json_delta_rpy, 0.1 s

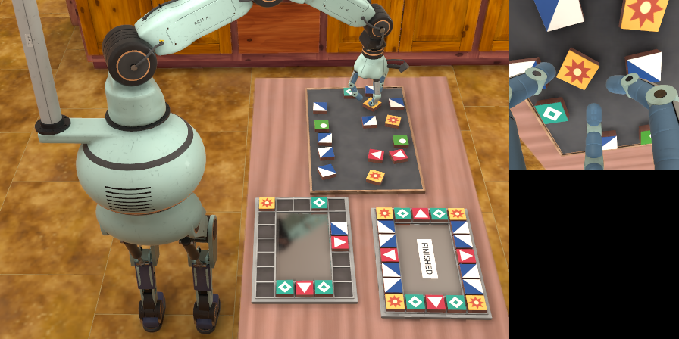R 208 -612 818, -2 1 -100, -77 63 2, 50, tips 0 -52 147, 20 12 146, -20 11 147. Base. Camera -1450 -435 2104, 72 7 -69, 6 -100 -4

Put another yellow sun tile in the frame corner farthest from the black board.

{"arm": {"position": {"x": 0.6, "y": -0.5, "z": -3.5}}}
